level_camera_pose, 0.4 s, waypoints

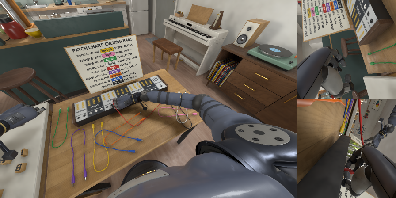R -226 539 407, -78 37 51, -57 -8 -82, 0, tips 15 36 107, 19 56 109, 6 45 62, -10 43 55, -22 42 50. L -566 428 243, -60 64 47, -61 0 -79, 10, tips 18 -29 106, 18 -65 107, 6 -43 74, -10 -40 66, -22 -39 60. Base. Camera 603, 0 78 63, 100 0 0
R444635352422537551443492418000t500500500i500500500m500500500r500500500l500500500 L358607311440564547439500421010t500500500i500500500m500500500r500500500l500500500 B500500500

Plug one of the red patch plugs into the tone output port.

R446634350422537551443492418009t500493501i499508500m500500502r500499502l501500501 L358607311440564547439500421011m500500501
